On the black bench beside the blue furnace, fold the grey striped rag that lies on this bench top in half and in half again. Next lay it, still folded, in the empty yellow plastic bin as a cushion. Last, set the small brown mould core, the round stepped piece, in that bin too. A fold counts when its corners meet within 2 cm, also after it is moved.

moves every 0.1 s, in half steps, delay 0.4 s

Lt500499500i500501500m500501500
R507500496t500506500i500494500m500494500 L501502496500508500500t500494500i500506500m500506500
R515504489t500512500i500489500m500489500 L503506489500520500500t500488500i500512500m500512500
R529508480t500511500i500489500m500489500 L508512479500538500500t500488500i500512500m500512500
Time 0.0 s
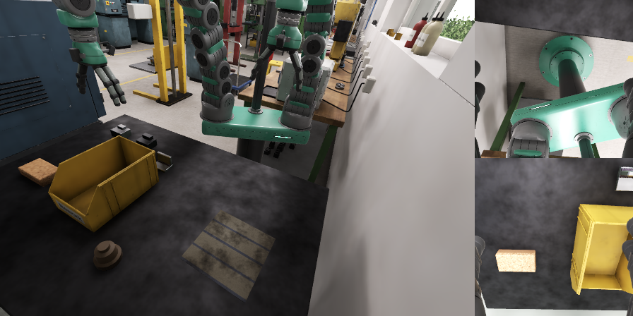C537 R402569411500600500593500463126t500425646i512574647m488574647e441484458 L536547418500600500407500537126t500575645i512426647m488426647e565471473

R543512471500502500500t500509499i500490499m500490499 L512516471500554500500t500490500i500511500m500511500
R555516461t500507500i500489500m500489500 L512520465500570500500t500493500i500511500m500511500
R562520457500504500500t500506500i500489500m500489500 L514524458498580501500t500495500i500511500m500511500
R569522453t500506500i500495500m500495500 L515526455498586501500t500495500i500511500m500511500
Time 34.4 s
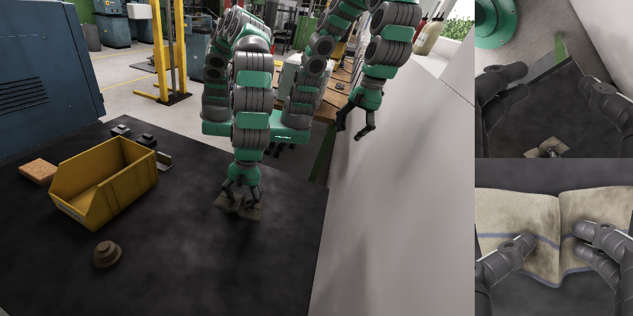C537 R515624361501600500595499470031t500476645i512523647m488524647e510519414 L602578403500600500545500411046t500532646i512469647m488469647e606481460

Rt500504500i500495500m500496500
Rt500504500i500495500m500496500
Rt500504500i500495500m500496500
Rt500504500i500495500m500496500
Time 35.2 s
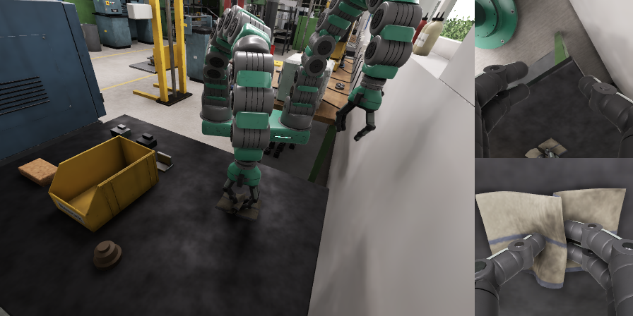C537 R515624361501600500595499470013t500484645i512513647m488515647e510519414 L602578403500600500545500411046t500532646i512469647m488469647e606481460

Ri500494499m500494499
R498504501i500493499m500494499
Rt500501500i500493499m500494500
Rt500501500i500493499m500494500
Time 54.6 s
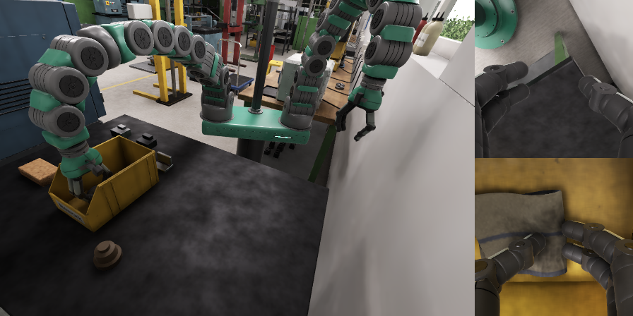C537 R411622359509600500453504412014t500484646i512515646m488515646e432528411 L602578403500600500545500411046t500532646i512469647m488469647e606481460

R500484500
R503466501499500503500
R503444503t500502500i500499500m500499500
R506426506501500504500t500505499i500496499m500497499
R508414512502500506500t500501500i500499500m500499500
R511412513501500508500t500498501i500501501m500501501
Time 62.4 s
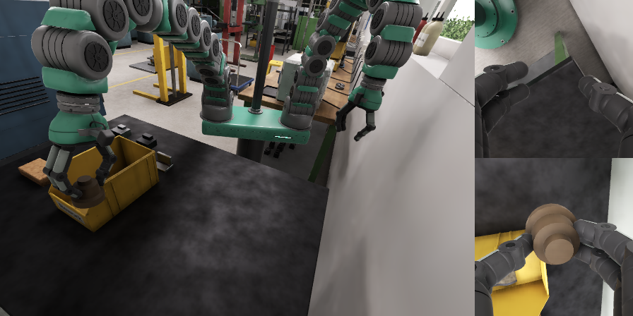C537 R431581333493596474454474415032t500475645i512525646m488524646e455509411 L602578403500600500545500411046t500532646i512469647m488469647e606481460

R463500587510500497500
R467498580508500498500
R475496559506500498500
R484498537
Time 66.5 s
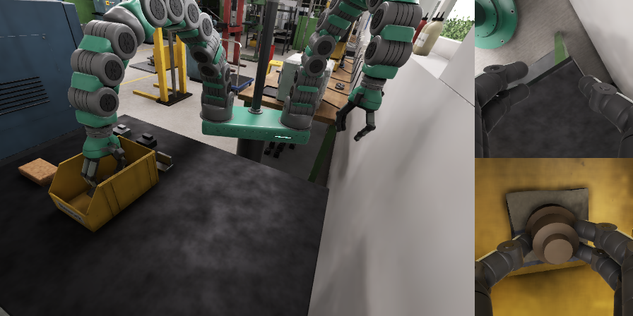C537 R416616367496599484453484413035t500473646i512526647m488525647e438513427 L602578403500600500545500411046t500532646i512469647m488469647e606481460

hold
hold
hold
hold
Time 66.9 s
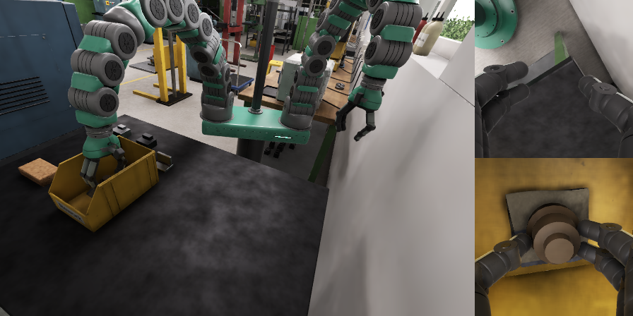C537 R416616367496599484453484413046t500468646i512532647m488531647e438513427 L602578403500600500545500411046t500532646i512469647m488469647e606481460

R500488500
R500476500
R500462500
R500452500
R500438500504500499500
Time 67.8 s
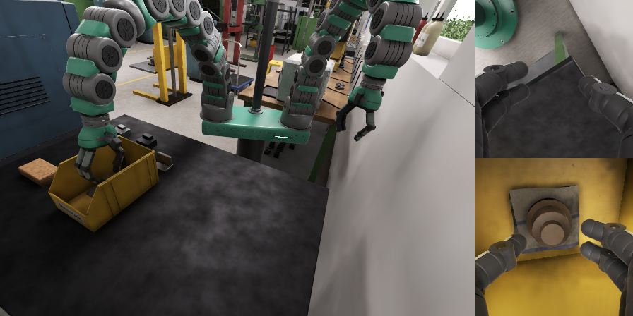C537 R416605367496599485453485413049t500466645i512533647m488533647e440507430 L602578403500600500545500411046t500532646i512469647m488469647e606481460

R499424496514500498500
R499444496510500499500
R499468498508500498500
R500486500
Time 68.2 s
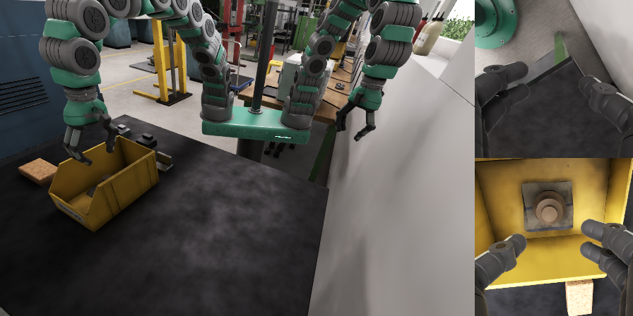C537 R416586366499600494453495412049t500466645i512533647m488533647e442503426 L602578403500600500545500411046t500532646i512469647m488469647e606481460

hold
hold
hold
hold
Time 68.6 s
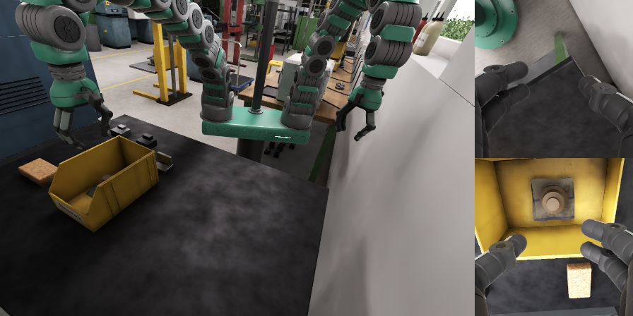C537 R416578366500600500453500412050t500466645i512533647m488533647e443503423 L602578403500600500545500411046t500532646i512469647m488469647e606481460

hold
hold
hold
hold
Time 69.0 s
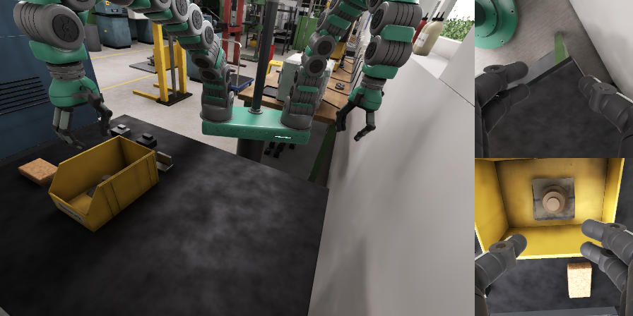C537 R416578366500600500453500412050t500466645i512533647m488533647e443503423 L602578403500600500545500411046t500532646i512469647m488469647e606481460

hold
hold
hold
hold
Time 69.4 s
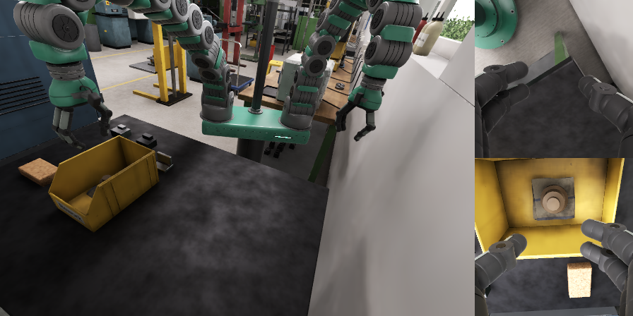C537 R416578366500600500453500412050t500466645i512533647m488533647e443503423 L602578403500600500545500411046t500532646i512469647m488469647e606481460

done
